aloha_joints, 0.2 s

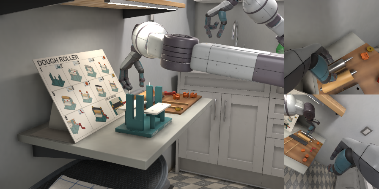R joints 148 73 -69 119 89 -98 46, 600 -348 1192, 0 0 -100, 100 0 0, 9, tips 21 37 153, 23 79 155, 9 55 93. L joints 134 12 -90 64 79 -83 54, 914 -75 950, -28 0 -96, -96 -2 28, 46, tips 21 -25 153, 30 -91 155, 6 -91 154. Torso joints 283. Base. Camera 235 1229 1249, 43 -87 -23, -90 -44 0
[2.334, 0.201, -1.564, 1.114, 1.384, -1.446, 0.940, 0.39, 0.021, -0.025, 0.153, 0.030, -0.091, 0.155, 0.006, -0.091, 0.154, 2.588, 1.267, -1.212, 2.082, 1.559, -1.707, 0.801, 0.08, 0.021, 0.037, 0.153, 0.023, 0.079, 0.155, 0.009, 0.055, 0.093, 0.283, 0.000, 0.000, 0.000]

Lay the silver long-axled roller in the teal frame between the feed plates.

[2.333, 0.201, -1.567, 1.115, 1.378, -1.444, 0.940, 0.38, 0.022, -0.025, 0.153, 0.030, -0.092, 0.155, 0.006, -0.092, 0.155, 2.588, 1.268, -1.212, 2.082, 1.560, -1.706, 0.801, 0.08, 0.021, 0.037, 0.153, 0.023, 0.079, 0.155, 0.009, 0.054, 0.092, 0.283, 0.000, 0.000, 0.000]
